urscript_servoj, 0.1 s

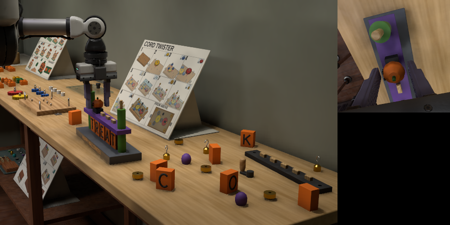R joints -95 91 90 119 90 89 71, 589 248 116, 1 1 -100, 100 -10 1, 45. Torso joints 654. Base. Camera 16 -1101 434, 51 83 -23, 86 -52 0
servoj([-1.6578, 1.5939, 1.5712, 2.0794, 1.5622, 1.5511, 1.2476])
rq_move(151)
set_torso([0.654])
set_base([0.000, 0.000, 0.0000])

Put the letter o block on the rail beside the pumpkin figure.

servoj([-1.6586, 1.6003, 1.5612, 2.0799, 1.5522, 1.5561, 1.2478])
set_base([0.000, 0.000, -0.0003])
